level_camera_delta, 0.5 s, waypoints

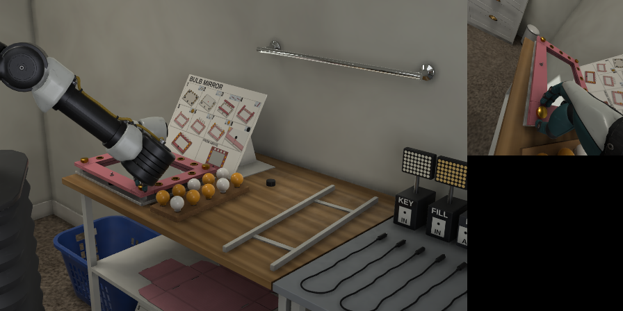R -276 720 1767, 0 100 -1, -37 1 93, 35, tips 15 22 124, 24 71 125, 6 72 125, -10 40 66, -21 39 59. Base. Camera 779, 0 34 94, 100 1 0

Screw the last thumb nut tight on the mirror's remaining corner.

R498501498500500500485t500507500i500490500m500492500r500500500l500501500
